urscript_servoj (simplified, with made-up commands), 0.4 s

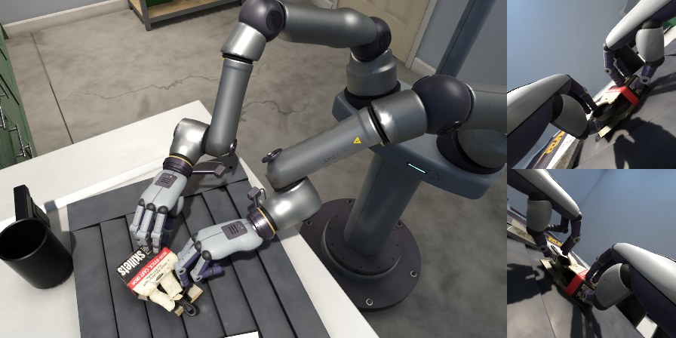R joints 6 59 88 -42 -41 4, 768 -179 70, 58 30 -76, 67 35 65, 23, tips 17 32 136, 24 71 138, 5 72 137, -13 68 134. L joints -26 70 67 35 -32 -54, 760 -70 80, 62 -5 -78, -74 30 -60, 22, tips 17 -33 137, 24 -70 138, 5 -72 138, -11 -30 88. Camera 885 215 745, -45 -46 -77, -72 70 1
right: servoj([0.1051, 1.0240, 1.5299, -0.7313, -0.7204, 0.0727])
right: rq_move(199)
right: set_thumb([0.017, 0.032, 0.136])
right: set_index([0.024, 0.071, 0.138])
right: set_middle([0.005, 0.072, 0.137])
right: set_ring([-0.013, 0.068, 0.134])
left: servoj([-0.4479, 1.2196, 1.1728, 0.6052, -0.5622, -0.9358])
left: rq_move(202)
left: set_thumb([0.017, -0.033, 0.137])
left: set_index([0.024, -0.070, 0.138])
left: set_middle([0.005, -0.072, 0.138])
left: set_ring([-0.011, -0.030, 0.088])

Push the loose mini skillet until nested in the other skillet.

right: servoj([0.1053, 1.0270, 1.5271, -0.7323, -0.7176, 0.0732])
right: rq_move(237)
right: set_thumb([0.016, 0.036, 0.136])
right: set_index([0.024, 0.067, 0.137])
right: set_middle([0.005, 0.070, 0.137])
right: set_ring([-0.013, 0.066, 0.133])
left: servoj([-0.3430, 1.1415, 1.3552, 0.3635, -0.6219, -0.7411])
left: rq_move(205)
left: set_thumb([0.017, -0.034, 0.136])
left: set_index([0.024, -0.071, 0.138])
left: set_middle([0.005, -0.070, 0.138])
